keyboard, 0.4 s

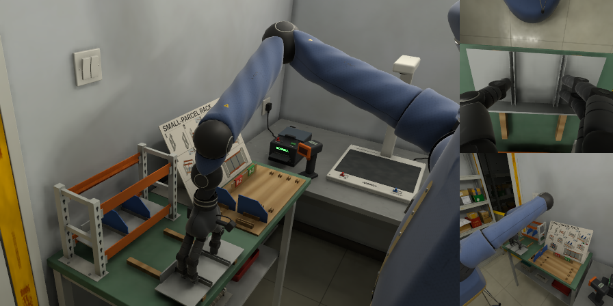R -28 737 844, -1 100 -1, -50 -1 -87, 95, tips 0 -60 177, 15 58 178, -15 58 178. Base. Camera 769, 3 44 90, 100 -6 0

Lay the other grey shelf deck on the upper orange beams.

> a18 r56 w10 i1 j1 x15
